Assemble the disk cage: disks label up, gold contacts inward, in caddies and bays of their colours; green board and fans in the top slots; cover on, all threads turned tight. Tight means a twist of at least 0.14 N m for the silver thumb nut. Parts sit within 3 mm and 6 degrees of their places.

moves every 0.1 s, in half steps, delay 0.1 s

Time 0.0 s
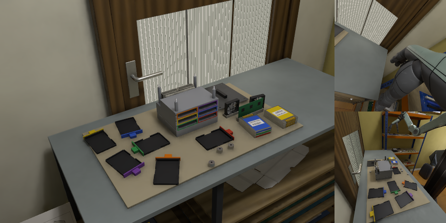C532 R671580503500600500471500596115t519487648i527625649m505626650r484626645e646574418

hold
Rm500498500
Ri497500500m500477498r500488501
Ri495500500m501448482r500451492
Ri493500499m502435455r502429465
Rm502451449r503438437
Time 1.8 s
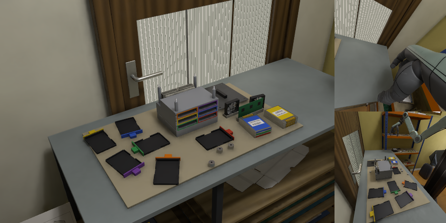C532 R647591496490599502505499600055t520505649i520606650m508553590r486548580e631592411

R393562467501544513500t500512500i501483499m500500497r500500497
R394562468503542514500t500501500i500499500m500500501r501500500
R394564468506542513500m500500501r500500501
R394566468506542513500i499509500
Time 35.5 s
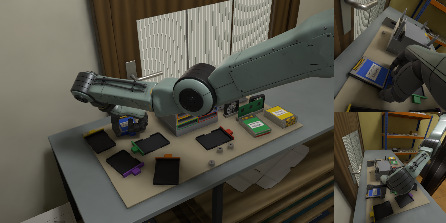C532 R459657475493598517593500536044t519512649i520600650m506550630r486549570e511588412

Rm500502504
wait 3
Rm500502504
hold
Rm500502504
Rm500501502
Rm500501503
Rm499502504
hold
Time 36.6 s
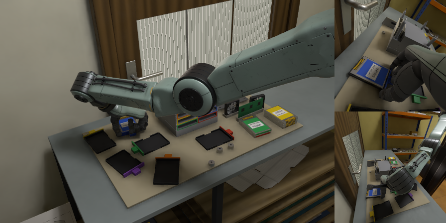C532 R459657475493598517593500536045t519512649i520600650m506553638r486549570e511588412

Rm499503502
Rm500504503
Rm500506503
Rm500507505
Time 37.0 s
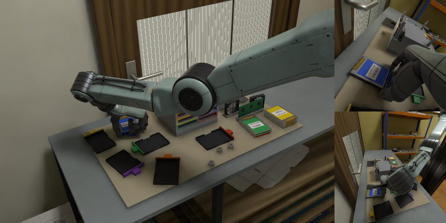C532 R459657475493598517593500536045t519512649i520600650m506552638r486549570e511587412

Rm501509505
Rm501509507
R502496501e501494498
R502484501e501482498
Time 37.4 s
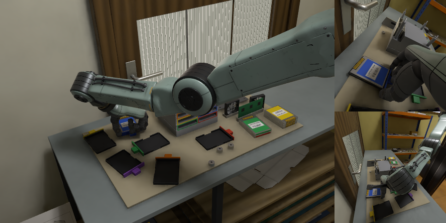C532 R459657475493598517593500536046t520512649i521600650m507554639r486549570e511587412

R499468502e501470498
R500454500e503468497
R501448498e503466497
R501454498e501462498
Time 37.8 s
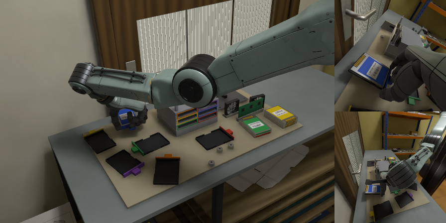C532 R459649475493598517593500536047t519513649i521601650m507556641r486549570e511582412

R500460500e500462500
R499464502e500462500
R500464500e501464498
R500464500502500501500e501464498
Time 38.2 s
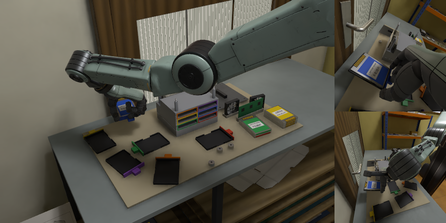C532 R459640475493598517593500536047t519513649i521601650m507556641r486549570e512574412

R500460500e501462498
R500458500e500460500
R500460500e500460500
R500460500e500460500
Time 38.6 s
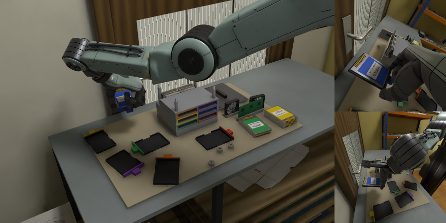C532 R459632475493598518593500536047t519513649i521601650m507556641r486549570e512565412

R500462500e500460500
R503472499e499458502
R503486499e499472504
hold
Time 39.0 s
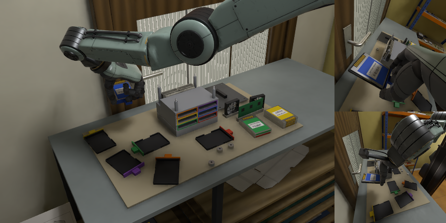C532 R459625475493598518593500536047t519513649i521601650m507556641r486549570e511556412

hold
hold
hold
R508502486
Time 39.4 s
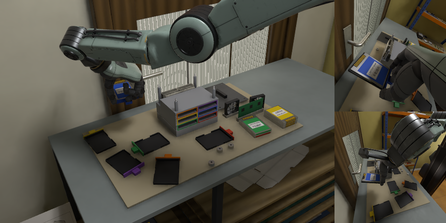C532 R459625475493598518593500536047t519513649i521601650m507557641r486549570e511555412

R516508470
R525516458500496500500
R529516453501492503500
R530518449503490503500
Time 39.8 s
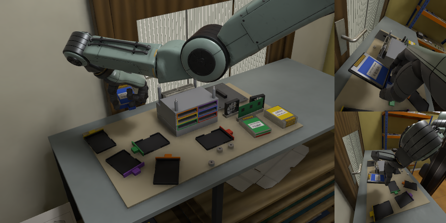C532 R463627468492598518593500538047t519513649i521601650m507557641r486549570e516564407

R538522440504490501500
R548526431502490501500
R552528426501488503500
R555526429502484505500
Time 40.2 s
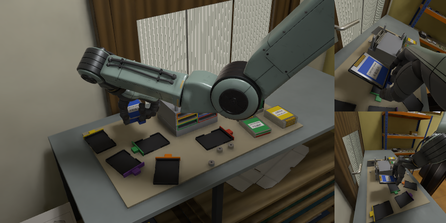C532 R472632454489598518589501545047t519513649i521601650m507557641r486549570e530581397

R561528431502482505500
R569528432502484505500
R578526436500486504500
R592522450499488502500
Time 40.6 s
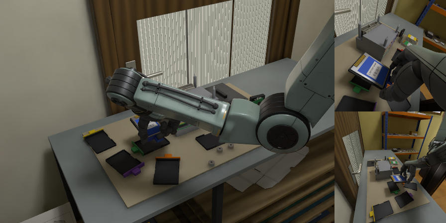C532 R486638439482597518583504556047t519513649i521601650m507557641r486549570e551594385

R602516469498492499500
R607508496496498499500
R605504521495500496500
R597502537495506492500
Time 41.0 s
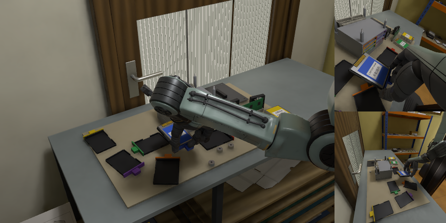C532 R508641434481597515580506560047t519513649i521601650m507557641r486549570e575601378

R586502544496512488500
R574500548496514488500
R566500551495512490500
R562500556497510492500
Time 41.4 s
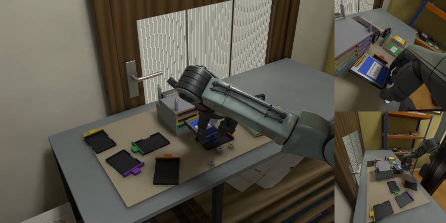C532 R527642444489599512584503554047t519513649i521601650m507557641r486549570e583602376

R558502555496508494500
R543502544498508495500
R526500532498508495500
R512498518
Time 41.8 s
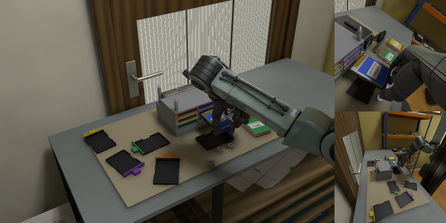C532 R538642454493599509587501549047t519513649i521601650m507557641r486549570e584602377

hold
hold
hold
R493506506497504497500
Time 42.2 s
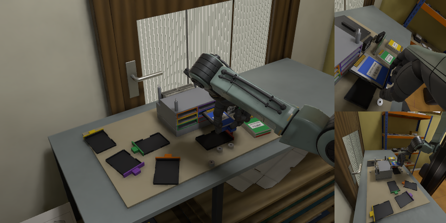C532 R539642455495599509588501548047t519513649i521601650m507557641r486549570e583602378

R487512512492506493500
R489508511
hold
hold
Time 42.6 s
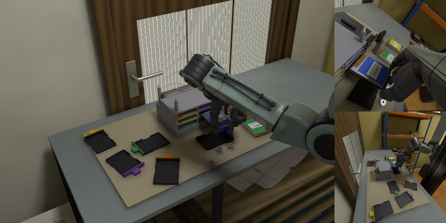C532 R537644457498600505589499546047t519513649i521601650m507557641r486549570e579601382

hold
hold
R498500506499500502500
R495500509
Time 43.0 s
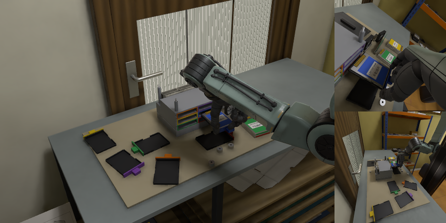C532 R538644456498600505589500546047t519513649i521601650m507557641r486549570e579601382

R494498510498498499500
R496498511496498499500
R496498511498500499500
R494500510
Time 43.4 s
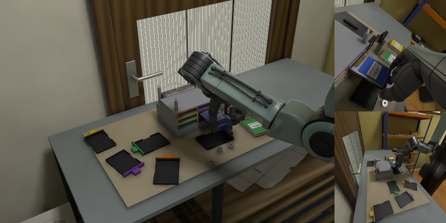C532 R537644459498600503589500546047t519513649i521601650m507557641r486549570e577601384

hold
hold
hold
R493498512500500500500
R488496521498500499500
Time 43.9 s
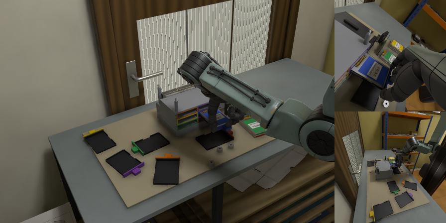C532 R536644459498600503589500546047t518513649i521601650m507557641r486549570e576601385

R484496526498500499500
R483498528
R483498528498500499500
R483496528
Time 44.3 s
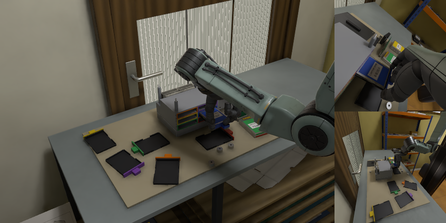C532 R534644463499600501589500546047t516513648i520601650m507557641r486549570e572600388

R483496528500500500500
R484498524500500500500
R487498517500500500500
hold
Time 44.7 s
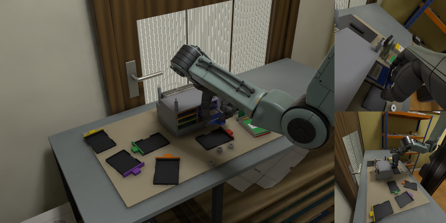C532 R532643467501600499589500545047t516513648i520601650m507557641r486549570e568598393

hold
hold
R497500503t503519498i501481498m500498499
Rt499500500i500499500m500499500
Rt500499500i500501500m500501500
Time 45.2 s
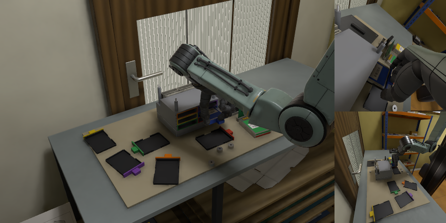C532 R531643468501600499589500545047t516512648i520601650m507556641r486549570e567598393

R497500501m500501501
R501502496507498503500t501500500i500500501
R505502491514498508500t501499500i500500501m500499498
R509504487519498512500t503495500i500504500m500491471r500499504
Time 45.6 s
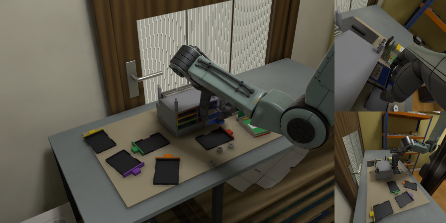C532 R531643468499600503589500546050t516511648i520604650m507556641r486549570e568598392

R511504483525498514500t503492500i499507499m500492461r500499507
R512506481525498512500t503495500i499506499m501498463r500499507
R511506483525498514500t501499500i499502500m501502480r500500505
R509506487521498512500t501501500i500499500m501503488
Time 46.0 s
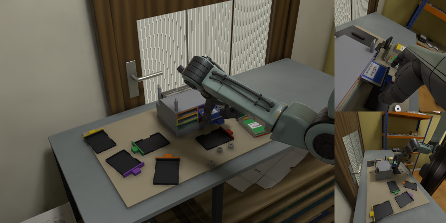C532 R533644465489597520588500547056t519504648i520611650m507549600r486548577e578601382

R509504488516498508500i500497500m501503493r500501502
R505502493509500505500i500497500m500502496
Rt500501500i500497500m500501498
Rm500501499
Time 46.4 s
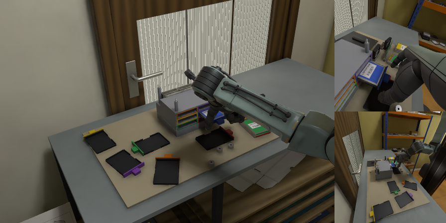C532 R534644464483594530588500547055t519505648i520608650m508552591r486549580e586602376

hold
Rt500502500i500499500
R499498502t500506500i500495500
Rt500509500i500492500
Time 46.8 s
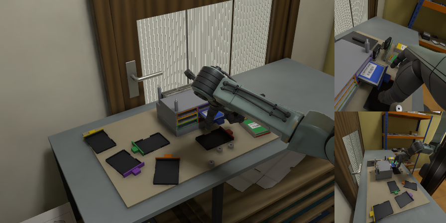C532 R534645464484594530588500547053t519507648i520606650m508553590r486549580e586602376

R499500502t500511500i500490500
Rt500512500i500489500
Rt500499500i500498500
R499500502t501507499i501492499m500500498r500500499
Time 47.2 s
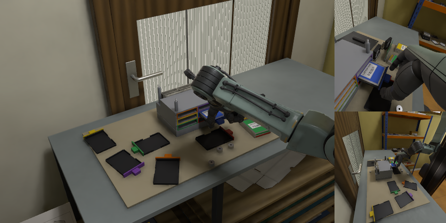C532 R534645464484594530588500547035t519519648i520594650m508553590r486549580e585602376

R499500504t500499500i500499500m500500499r500499500
R498500506t500504500i500495500
R494498510i500499500
R489498517t501514498i501486498m500500498r500501498
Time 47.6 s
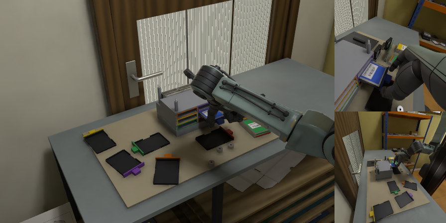C532 R534645465484594530588500547032t519520648i520591650m508553589r486548580e585602377

R485498527t503523496i503477495m500500496r500500496
R481498533
R477498536t503513498i502486497m500500496r500500496
R477498536t502504500i500495500m500500496r500500497
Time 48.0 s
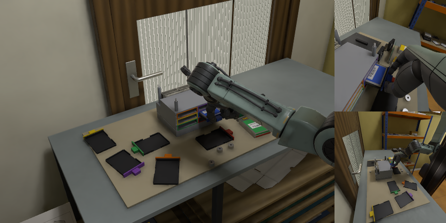C532 R531644469484594529588500547009t518537646i521576647m508553585r486548576e581602380

R477498536t502500501i500498501m500500496r500500497
R480498535t502499501i500499501m500500496r500501497
R482498530m500500496r500501497
R484498524502498501500t502499501i500500501m500501498
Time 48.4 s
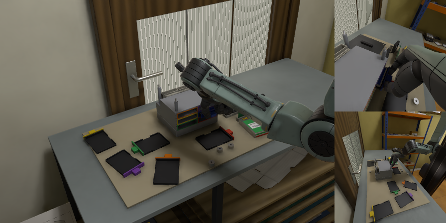C532 R528644476484594529588500547010t518535647i521576649m508553580r486549572e576601384

R488500521t502499501m500500501r500501500
R489500517t502498501i500501501m500500503r500500502
Rt502499501m500499504r500500503
Rm500500504r500499504
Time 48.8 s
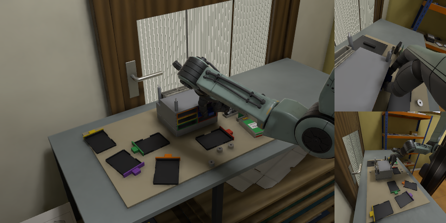C532 R526644478484594530588500547011t518535648i521577650m508553581r486549572e574600386

R495500509t501490501i499510500m500500504
Rm500500504r500500503
Rr500500502
R499500504t502494500r500500502
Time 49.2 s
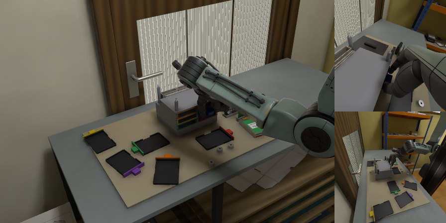C532 R526644479484594530588500548020t517529648i520584650m508552586r486549576e574600387

R505498491500498500500t503493500i500505500m500500501
R516496476498496499500t503488501i500511501m500500502r500500502
R527496474495480496500t501484500i500515500m499500503r500500502
R534498485491460495500t500487500i500513500r500500502
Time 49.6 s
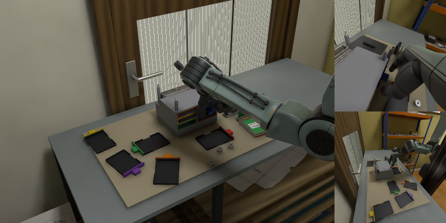C532 R528643476483594528586500551034t520520649i519593650m508552587r486549578e576601385

R536500497490448492500
R535502503491442490500
R533502504492442488500
R529502503494444487500
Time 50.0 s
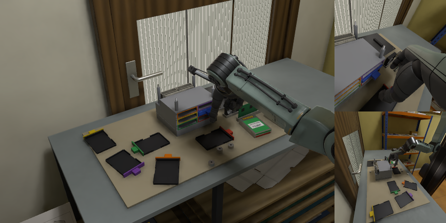C532 R536644475481597513559500580049t519509649i520603650m507552589r486549579e586602376

R525502501494446487500
R525502501497446486500
R525500501499446487500
R523502500499448487500
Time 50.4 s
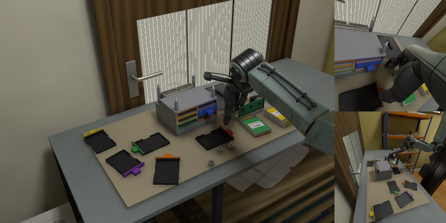C532 R542644475488599503521500598049t519509649i520603650m507552589r486549580e590602371

R521502502501448485500
R522502500501448485500
R520502499503448486500
R520502499505448487500
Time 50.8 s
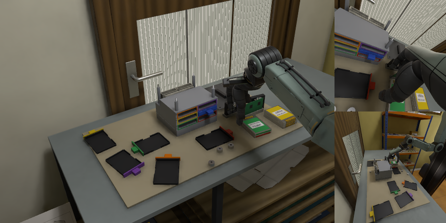C532 R547644475498600500482499598049t519509649i520603650m507552589r486549580e591602368

R520502497505446487500
R522502500507446488500
R522502500507448488500
R523502500509448488500
